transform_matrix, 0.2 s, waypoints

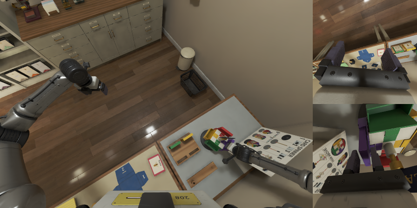R 202 -521 204, 20 -15 -97, 65 76 1, 30. L 493 325 512, 0 0 -100, 0 -100 0, 94. Base. Camera 215 0 1054, 35 0 -94, 0 -100 0
right matrix: -0.738 0.645 0.199 0.202 0.627 0.764 -0.154 -0.521 -0.252 0.011 -0.968 0.204; gripper: 0.030
left matrix: 1.000 0.000 0.000 0.493 0.000 -1.000 0.000 0.325 0.000 0.000 -1.000 0.512; gripper: 0.094
base: 0.000 0.000 0.000

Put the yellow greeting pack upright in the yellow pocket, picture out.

right matrix: -0.736 0.645 0.203 0.202 0.628 0.764 -0.151 -0.508 -0.253 0.017 -0.967 0.277; gripper: 0.046
left matrix: 1.000 0.000 0.000 0.494 0.000 -1.000 0.000 0.325 0.000 0.000 -1.000 0.512
